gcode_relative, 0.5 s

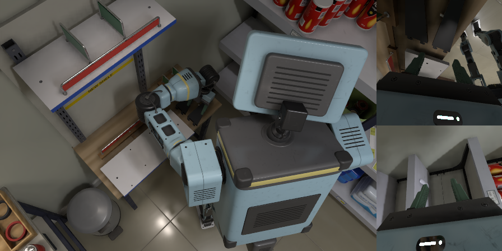R 499 -144 123, 99 -13 -7, 7 -1 100, 55. L 427 147 101, -25 24 -94, -71 -70 1, 69. Base. Camera -171 381 1417, 36 -13 -92, -19 -98 6

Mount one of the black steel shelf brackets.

M100 (base) 8.7 -13.2 -0.8
